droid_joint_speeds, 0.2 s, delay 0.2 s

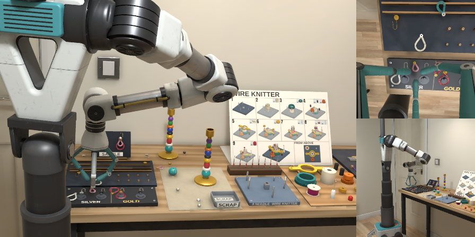R joints 60 34 -114 129 44 -76 -150, 296 -32 27, -1 3 -100, -23 -97 -3, 25, tips 0 -19 167, 16 10 167, -16 9 167. Torso joints 522. Base. Camera -911 -409 720, 94 9 -33, 12 -99 7

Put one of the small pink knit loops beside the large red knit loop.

[0.00, 0.00, 0.00, 0.00, 0.00, 0.00, 0.00, 0.86, 0.000, 0.000, 0.000, 0.000, 0.000, 0.000, 0.000, 0.000, 0.000, 0.000, 0.000, 0.000, 0.00]
